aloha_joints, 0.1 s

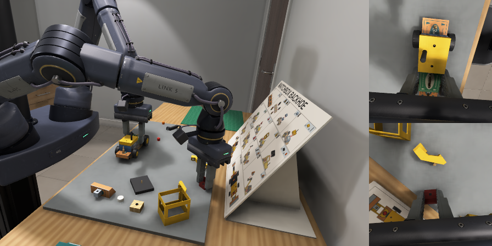R joints 0 69 23 44 -43 76 -27, 658 -125 29, 0 0 -100, -76 65 0, 22. L joints -45 44 -18 105 -10 45 129, 400 11 51, 0 4 -100, -100 -1 0, 40. Torso joints 463. Base. Camera 686 -623 369, -17 92 -35, 98 21 7
[-0.794, 0.763, -0.317, 1.830, -0.171, 0.785, 2.249, 0.36, 0.002, 1.210, 0.409, 0.775, -0.752, 1.333, -0.467, 0.20, 0.463, 0.000, 0.000, 0.000]

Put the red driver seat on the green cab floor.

[-0.793, 0.764, -0.316, 1.830, -0.171, 0.785, 2.248, 0.46, 0.003, 1.211, 0.409, 0.775, -0.753, 1.332, -0.468, 0.16, 0.463, 0.000, 0.000, 0.000]
